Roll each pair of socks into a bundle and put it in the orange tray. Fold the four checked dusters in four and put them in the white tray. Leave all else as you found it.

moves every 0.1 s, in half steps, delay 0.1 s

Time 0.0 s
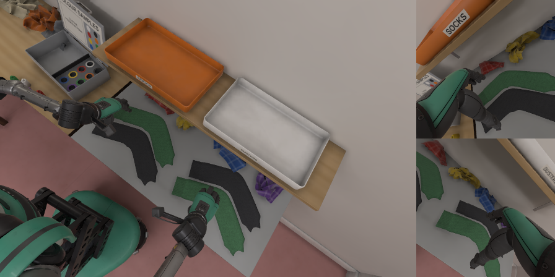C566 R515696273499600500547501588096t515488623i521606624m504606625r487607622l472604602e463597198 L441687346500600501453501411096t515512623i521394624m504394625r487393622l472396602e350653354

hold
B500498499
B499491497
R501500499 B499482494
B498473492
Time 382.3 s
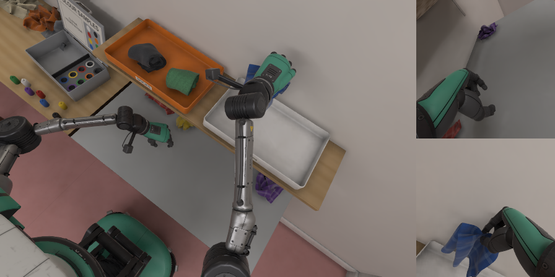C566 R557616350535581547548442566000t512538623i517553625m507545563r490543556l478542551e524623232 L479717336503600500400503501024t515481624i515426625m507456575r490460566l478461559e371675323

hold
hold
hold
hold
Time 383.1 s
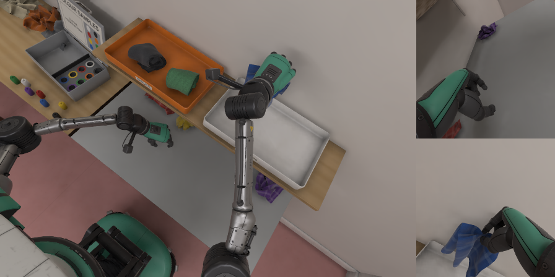C566 R557616350535581547548442566000t512538623i517553625m507545563r490543556l478542551e524623232 L479717336503600500400503501024t515481624i515426625m507456575r490460566l478461559e371675323

hold
R503506505502500499500
R507512510504500499500
R512518514504500499500
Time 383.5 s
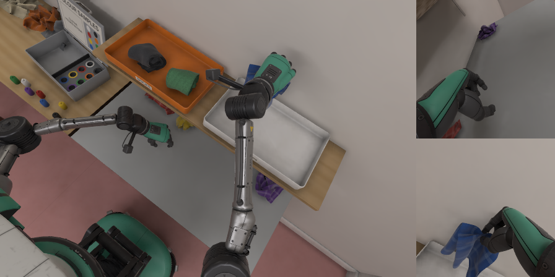C566 R558617351535581548548441565000t512538623i517553625m507545563r490543556l478542551e524623232 L479717336503600500400503501024t515481624i515426625m507456575r490460566l478461559e371675323

R515522514503500498500
R514526512503500498500
R509528509503500498500
R503526500
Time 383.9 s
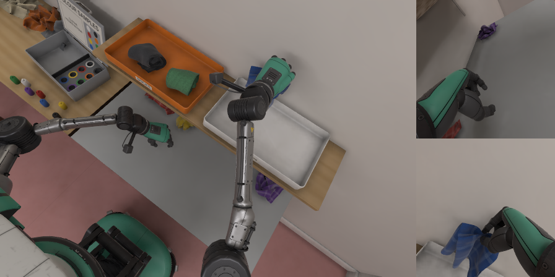C566 R560622354536579549547439564000t512538623i517553625m507545563r490543556l478542551e525626233 L479717336503600500400503501024t515481624i515426625m507456575r490460566l478461559e371675323

R497528495
R494524487
R487520482498500501500
R484516477497500502500e519500475
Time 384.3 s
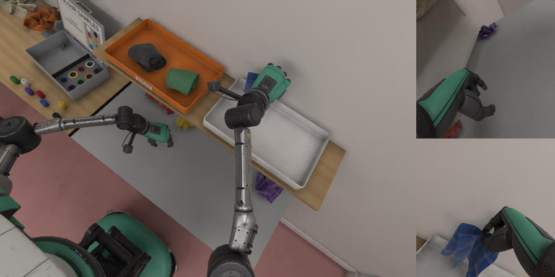C566 R560628353536578550547438563000t512538623i517553625m507545563r490543556l478542551e528629231 L479717336503600500400503501024t515481624i515426625m507456575r490460566l478461559e371675323

R483512475495498503500e513494474
R482510474495500503500
R482510474495500503500
R482510474495500503500
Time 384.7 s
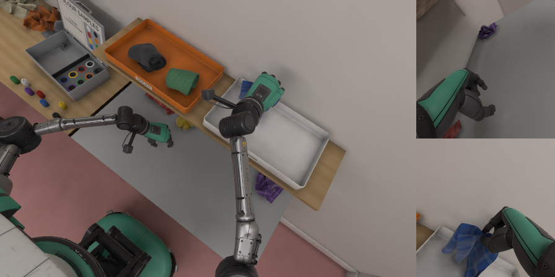C566 R556631347535581548548441565000t512538623i517553625m507545563r490543556l478542551e531628226 L479717336503600500400503501024t515481624i515426625m507456575r490460566l478461559e371675323

R482510474495500503500
R482512474495500503500
R483514475495500503500
R484516477493500505500
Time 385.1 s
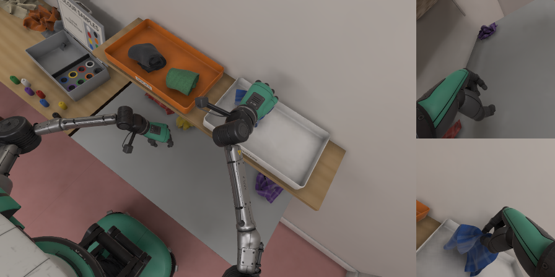C566 R552634341533583545549444567000t512538623i517553625m507545563r490543556l478542551e534629221 L479717336503600500400503501024t515481624i515426625m507456575r490460566l478461559e371675323

R482518478493500505500
R484518477493500505500
R484518477492500506500
R485520479492500506500
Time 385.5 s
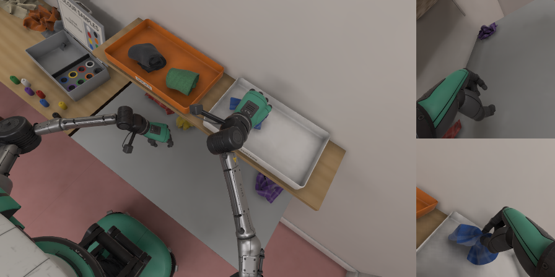C566 R548638336530586541551449569000t512538623i517553625m507545563r490543556l478542551e536630218 L479717336503600500400503501024t515481624i515426625m507456575r490460566l478461559e371675323

R486522480492500506500e504498488
R486522480493500505500e505498487
R487522482493500505500e505502487
R487526482492500506500
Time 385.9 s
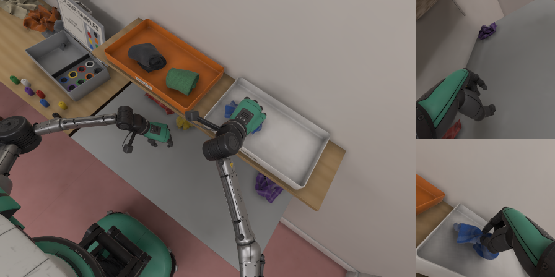C566 R545643332527589537553455572000t512538623i517553625m507545563r490543556l478542551e537630215 L479717336503600500400503501024t515481624i515426625m507456575r490460566l478461559e371675323

R489526484492500506500
R491520487493500505500
R493516490493500505500
R497508495
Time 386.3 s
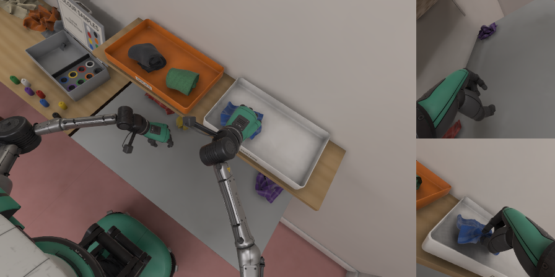C566 R542648329523592532554461574000t512537623i517553625m507545563r490543556l478542551e538631213 L479717336503600500400503501024t515481624i515426625m507456575r490460566l478461559e371675323

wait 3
Rt505522491i504478489m500500501
Rt504509497i502492496m500500503r500500503l501499503
Rt503492500i499510499m500497507r500497505l501497505
Rt502485501i498518500m500498509r500497509l501498507
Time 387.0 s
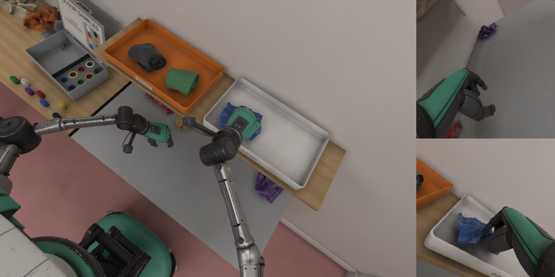C566 R542649328522592531555462575000t512537623i517553625m507545563r490543556l478542551e538631213 L479717336503600500400503501024t515481624i515426625m507456575r490460566l478461559e371675323

Rt502483501i497519500m500498506
Rt500490501i498511501m500499503l500500504
Rt500497500m500500502
Rr500500501
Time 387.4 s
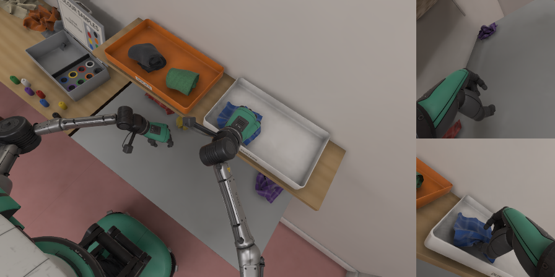C566 R542649328522592531555462575019t515523624i515571625m507543572r490540565l479539558e538631213 L479717336503600500400503501024t515481624i515426625m507456575r490460566l478461559e371675323

Ri500499500
Rm500501501
R499498498497500502500
R499496498492500506500
R500492497487500509500
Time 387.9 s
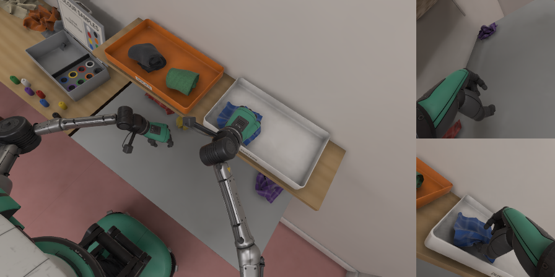C566 R542649328522593530555463575021t515522624i515572626m507543574r490540566l479539560e538631213 L479717336503600500400503501024t515481624i515426625m507456575r490460566l478461559e371675323

R498490497485500510500
R495486496487498509500
R494484492487500509500
R492484489487500509500
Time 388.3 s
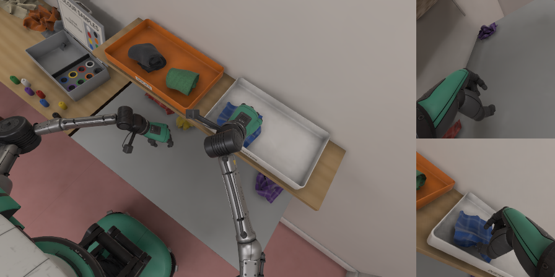C566 R541648327516596522557473578021t515522624i515572626m507543574r490540566l479539560e536629216 L479717336503600500400503501024t515481624i515426625m507456575r490460566l478461559e371675323

R491486487490500507500
R490488485492500506500
R487490482493500505500
R486494480e502492489
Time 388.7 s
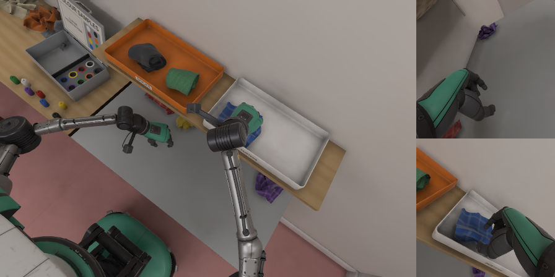C566 R540645325510599514558483580021t515522624i515572626m507543574r490540566l479539560e535627218 L479717336503600500400503501024t515481624i515426625m507456575r490460566l478461559e371675323

R486496480e504492485
R487496482e504494485
R487494482
R487496482
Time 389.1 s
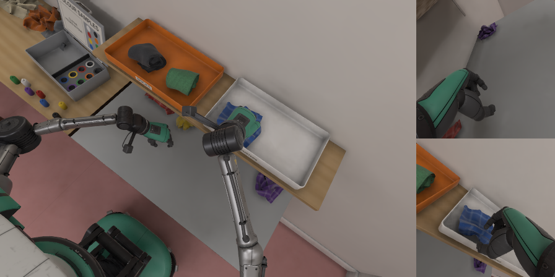C566 R536643320508599512558486580021t515522624i515572626m507543574r490540566l479539560e535625215 L479717336503600500400503501024t515481624i515426625m507456575r490460566l478461559e371675323

R489488484502500499500
R490484485505500497500
R490482485507500495500
R494480487507500495500
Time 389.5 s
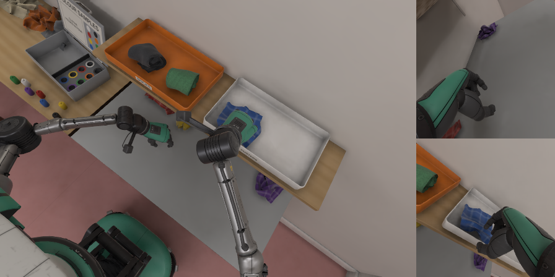C566 R534641317510599513558484580021t515522624i515572626m507543574r490540566l479539560e536625212 L479717336503600500400503501024t515481624i515426625m507456575r490460566l478461559e371675323

R496478491507500495500
R498478494505500497500
R502478496505500497500
R505478497507500495500
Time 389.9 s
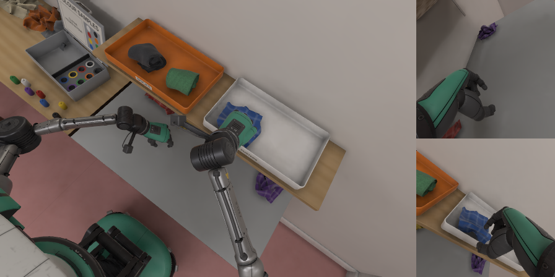C566 R533637315513598518557478579021t515522624i515572626m507543574r490540566l479539560e537624210 L479717336503600500400503501024t515481624i515426625m507456575r490460566l478461559e371675323

R507476495507500495500
R507476495507500495500
R505476497507500495500
R503482498505500497500
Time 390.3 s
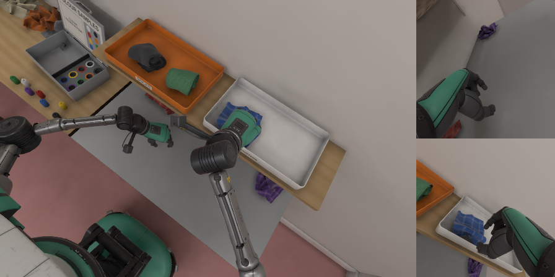C566 R534632314516596523557472578021t515522624i515572626m507543574r490540566l479539560e537624208 L479717336503600500400503501024t515481624i515426625m507456575r490460566l478461559e371675323

R502490499503500498500
hold
R500500500
hold
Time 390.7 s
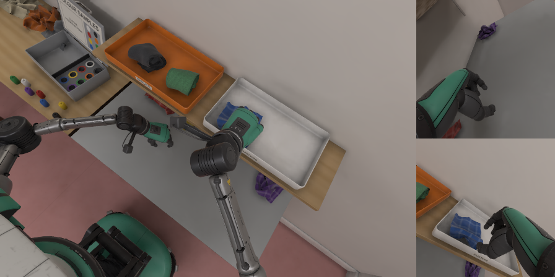C566 R535629314518595525556469577021t515522624i515572626m507543574r490540566l479539560e537623207 L479717336503600500400503501024t515481624i515426625m507456575r490460566l478461559e371675323

R499502488500498500500t500504500i500495500
R499504467500496500500t500505499i501493499r500500499l500500499
R500506441500496500500t500501500i500498500r500501500l501500500e515508445
R501510421500494500500t500502500i500496499e518514424
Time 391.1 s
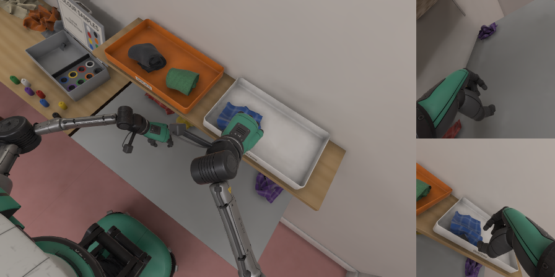C566 R535630310518595525555469578014t515526624i515567625m507543574r490540566l478539559e538624204 L479717336503600500400503501024t515481624i515426625m507456575r490460566l478461559e371675323

R503512410498492501500t501510498i502488497m500500498r500500498l500500499
R502516408498492501500t500499500i500499500m499500500r500499500l500499500
R507522417498492501500t500498501i500504501r500500501l500500501
R517536430497492502500i499507502m500500501r500500501l500500501
